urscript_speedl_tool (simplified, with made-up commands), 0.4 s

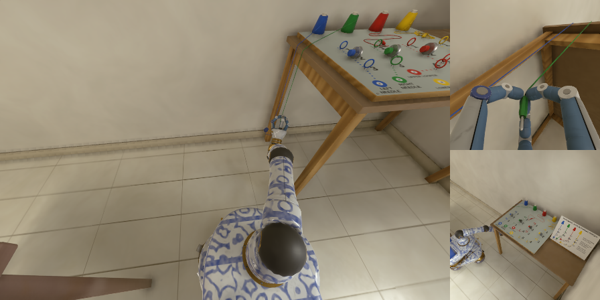R 347 634 773, 23 -59 77, 75 -40 -53, 5, tips 0 -11 132, 9 5 131, -9 5 132. Base. Head -7 51. Camera 1045, 0 78 62, 100 0 0

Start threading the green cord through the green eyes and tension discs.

speedl(in_tool([0.000, 0.000, 0.000, 0.00, 0.00, 0.00]), a=5)
rq_move(214)
set_thumb([0.000, -0.020, 0.005])
set_index([0.022, 0.011, 0.002])
set_middle([-0.018, 0.011, 0.003])
set_base([0.000, 0.000, 0.000])
set_head([0.00, 0.00])
